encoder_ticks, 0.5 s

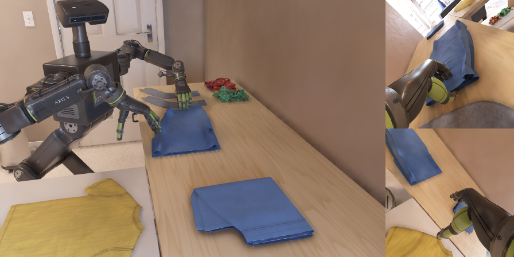R joints 88 80 -65 115 107 -75 -12, 401 -289 985, 1 -1 -100, 65 76 0, 96, tips 15 -12 123, 21 106 124, 4 106 125, -13 107 122, -28 104 102. L joints 84 111 -102 113 133 -55 -79, 278 404 808, 7 -15 -99, -50 85 -16, 42, tips 15 -18 124, 21 -75 125, 4 -75 125, -13 -76 122, -27 -78 109. Torso joints 309. Base. Camera 877 -1128 1423, -30 86 -41, 95 32 -2
3045,2953,1313,3358,3268,1198,1909,96,15,-12,123,21,106,124,4,106,125,-13,107,122,-28,104,102,3005,3311,883,3338,3561,1427,1151,42,15,-18,124,21,-75,125,4,-75,125,-13,-76,122,-27,-78,109,309,0,0,2048

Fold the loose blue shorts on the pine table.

3045,2953,1313,3358,3268,1198,1909,96,15,-12,123,21,106,124,4,106,125,-13,107,122,-28,105,102,3003,3307,871,3336,3563,1438,1141,42,15,-18,124,21,-75,125,4,-76,125,-13,-76,122,-27,-79,109,309,0,0,2048
